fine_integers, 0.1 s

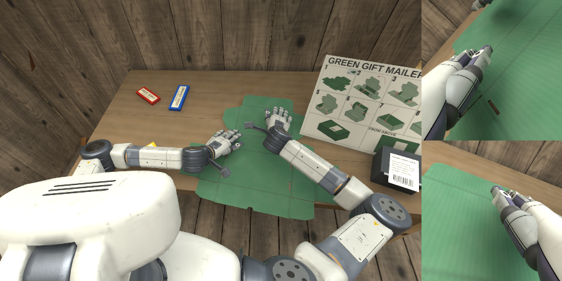R 648 -220 805, 33 17 -93, 91 -33 27, 30, tips 55 104 74, 27 144 97, 4 153 102, -18 148 95, -40 123 85. L 510 -61 800, 22 -10 -97, -87 43 -24, 29, tips 55 -104 74, 27 -143 97, 5 -153 102, -17 -142 101, -40 -123 85. Base. Camera 44 -145 1533, 58 17 -80, 15 -98 -10
64788,-22006,80537,24413,17853,5727,2960,5537,10373,7430,2661,14370,9695,449,15295,10165,-1760,14761,9450,-3970,12298,8491,51015,-6061,80041,-15750,25477,-3049,2921,5526,-10389,7418,2666,-14330,9680,452,-15290,10156,-1707,-14236,10088,-3989,-12281,8534,0,0,0

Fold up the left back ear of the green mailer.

64795,-22031,80515,24416,17858,5732,2908,5545,10368,7432,2656,14368,9699,467,15290,10246,-1758,14798,9384,-3971,12248,8555,56007,-7255,80061,-15096,25890,-3234,2920,5533,-10384,7421,2658,-14334,9719,446,-15292,10151,-1737,-14538,9654,-3981,-12264,8577,21,1,1
